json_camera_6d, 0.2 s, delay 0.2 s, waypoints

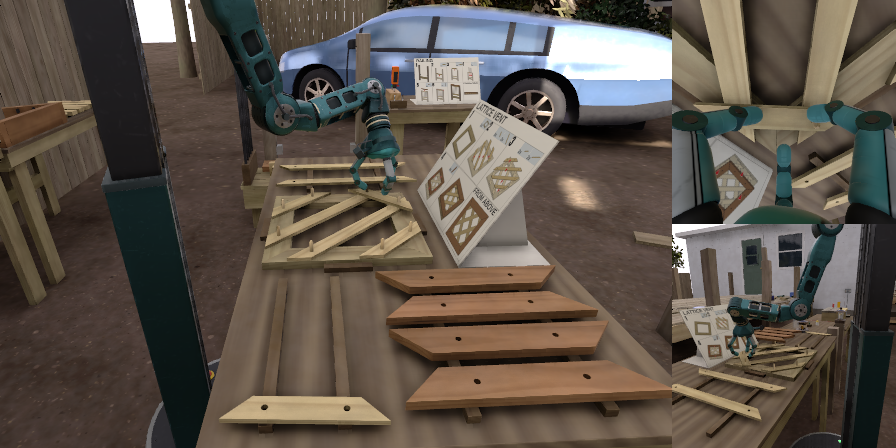R 113 -96 1116, 2 89 46, -35 -42 84, 56, tips 0 -36 143, 33 19 144, -31 18 143. Base. Camera 1321, -1 -90 -45
{"arm": {"position": [0.113, -0.096, 1.116], "rotation": [-0.938, 0.172, -0.302, -0.347, -0.423, 0.837], "gripper": 0.056, "thumb": [0.000, -0.036, 0.143], "index": [0.033, 0.019, 0.144], "middle": [-0.031, 0.018, 0.143]}, "base": [0.000, 0.000, 0.000]}

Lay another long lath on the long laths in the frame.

{"arm": {"position": [0.065, -0.158, 1.187], "rotation": [-0.695, 0.330, -0.639, -0.719, -0.304, 0.625], "gripper": 0.041, "thumb": [0.000, -0.033, 0.142], "index": [0.027, 0.016, 0.141], "middle": [-0.027, 0.015, 0.140]}, "base": [0.000, 0.000, 0.000]}
